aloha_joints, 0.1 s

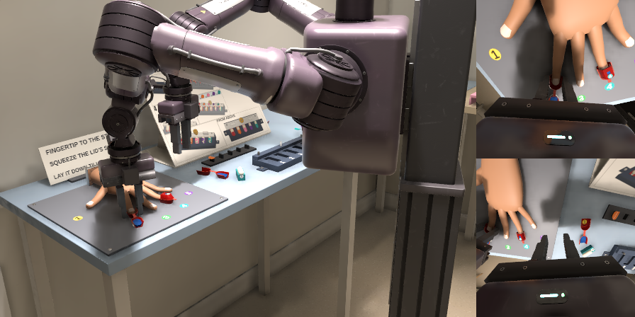R joints 121 18 -115 101 -70 26 0, 462 -51 107, 0 0 -100, -15 -99 0, 31. L joints 113 28 -125 98 -64 17 -69, 499 143 19, 0 0 -100, -73 -68 0, 24. Torso joints 621. Base. Camera -54 988 493, 31 -88 -34, -95 -33 -3
[1.966, 0.483, -2.178, 1.703, -1.117, 0.291, -1.208, 0.22, 2.110, 0.320, -2.004, 1.768, -1.226, 0.446, -0.007, 0.28, 0.621, 0.000, 0.000, 0.000]

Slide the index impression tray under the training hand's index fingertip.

[1.968, 0.483, -2.177, 1.704, -1.117, 0.291, -1.208, 0.31, 2.110, 0.320, -2.003, 1.769, -1.226, 0.446, -0.006, 0.28, 0.621, 0.000, 0.000, 0.000]
